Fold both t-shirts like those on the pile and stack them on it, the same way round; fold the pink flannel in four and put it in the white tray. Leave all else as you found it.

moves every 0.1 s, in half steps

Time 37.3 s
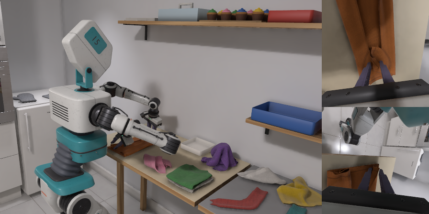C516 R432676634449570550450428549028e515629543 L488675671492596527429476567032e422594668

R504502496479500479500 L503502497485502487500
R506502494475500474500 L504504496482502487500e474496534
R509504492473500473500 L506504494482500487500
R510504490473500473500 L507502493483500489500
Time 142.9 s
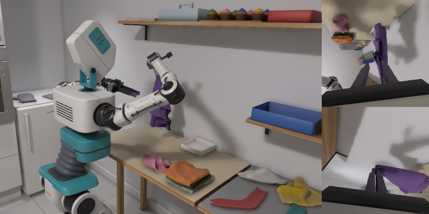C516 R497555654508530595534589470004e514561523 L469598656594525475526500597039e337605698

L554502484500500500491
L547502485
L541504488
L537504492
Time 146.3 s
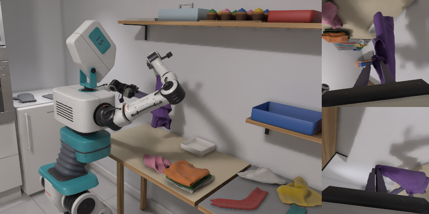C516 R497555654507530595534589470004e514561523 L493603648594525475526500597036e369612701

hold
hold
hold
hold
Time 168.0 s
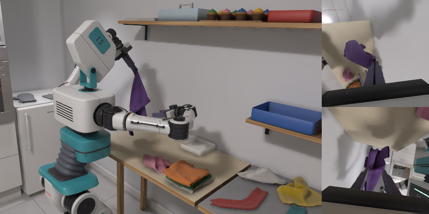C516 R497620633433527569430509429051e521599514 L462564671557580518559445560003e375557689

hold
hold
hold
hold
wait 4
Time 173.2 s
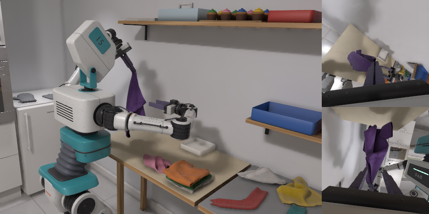C516 R491605637421500561439500421057e524602524 L460565669556583501583444495003e375562692

L494502497489510500500
L494502497490510501500
L494504497489508503500
L496504496489508503500
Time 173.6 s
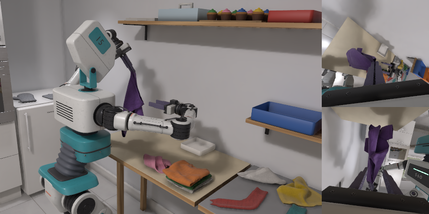C516 R491605637421500561439500421057e524602524 L459566669555583491583445494003e374565693

L497502497490508501500
L496502499489508500500
L497502500489508500500
L499500499489510503500
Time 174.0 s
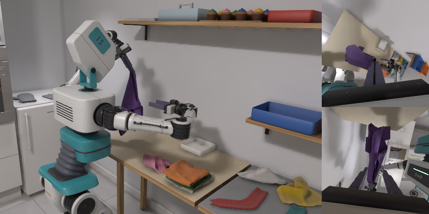C516 R491605637421500561439500421057e524602524 L458566669554582481583444494003e374567695

L499500499489510503500
L499502499490508501500
L497502500490506501500
hold
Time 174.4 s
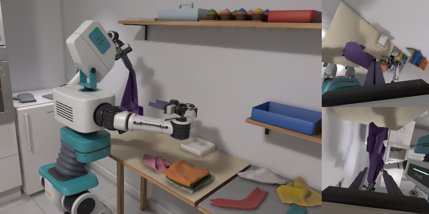C516 R491605637421500561439500421057e524602524 L458566668551581471583445493003e376569695

L501500499497502500500
hold
hold
hold
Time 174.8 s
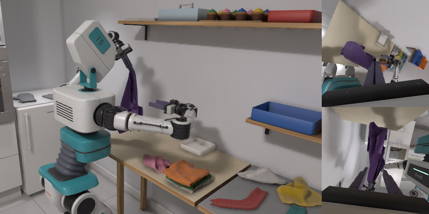C516 R491605637421500561439500421057e524602524 L458566668551581470583445493003e376570695

hold
hold
hold
hold
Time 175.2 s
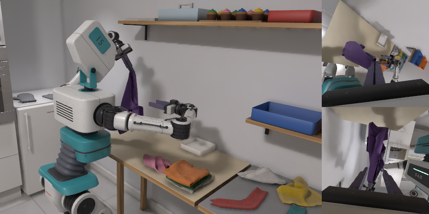C516 R491605637421500561439500421057e524602524 L458566668551581470583445493003e376570695

hold
hold
hold
hold
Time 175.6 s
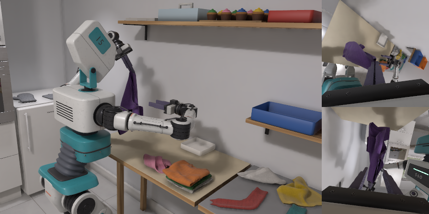C516 R491605637421500561439500421057e524602524 L458566668551581470583445493003e376570695

hold
hold
hold
hold
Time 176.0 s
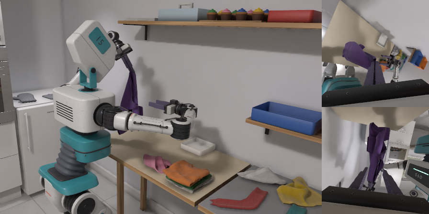C516 R491605637421500561439500421057e524602524 L458566668551581470583445493003e376570695

hold
hold
hold
hold
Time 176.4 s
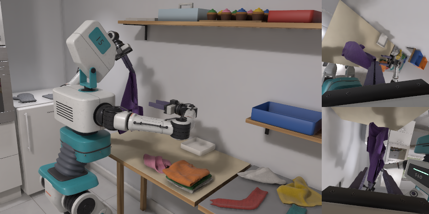C516 R491605637421500561439500421057e524602524 L458566668551581470583445493003e376570695

hold
hold
hold
hold
hold
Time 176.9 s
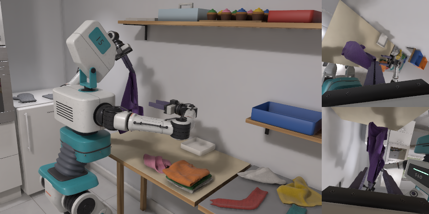C516 R491605637421500561439500421057e524602524 L458566668551581470583445493003e376570695

R479508504
R459516509
R453520509
R456518509
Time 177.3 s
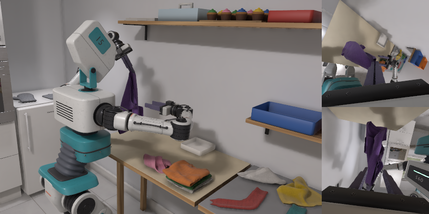C516 R484607639421500561439500421057e524603524 L458566668551581470583445493003e376570695

R459516509
R462514512
R466512514
R469508514
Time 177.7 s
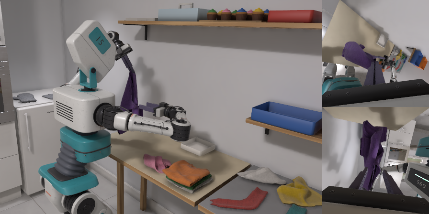C516 R476610641421500561439500421057e524605525 L458566668551581470583445493003e376570695

R470504515
R474502517
R476502515
R477502517e503498517
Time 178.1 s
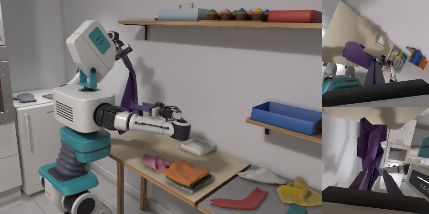C516 R469611645421500561439500421057e525606529 L458566668551581470583445493003e376570695

R479502515e503496517
R479500515e503498517
R481500515
R481500515 L500498500
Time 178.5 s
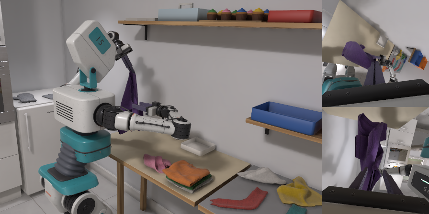C516 R465612648421500561439500421057e526605533 L458566668551581470583445493003e376570695

R483500514
R484500512
R491500508
R497500503
